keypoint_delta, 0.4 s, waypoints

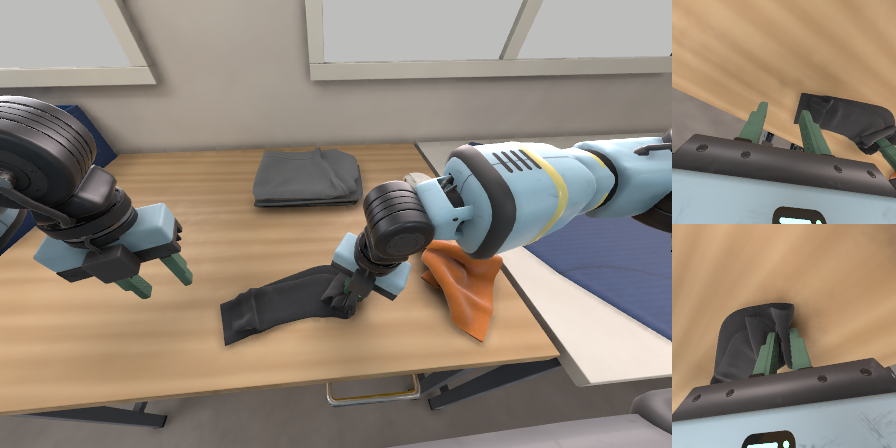R 37 393 207, -17 98 8, 88 19 -45, 17. L -254 299 170, 0 100 0, 92 0 39, 45. Base. Head -6 46. Camera 1213, 0 72 70, 100 0 0

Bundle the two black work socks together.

R496502502511503494491498504 L500500500 B500500500 E500499
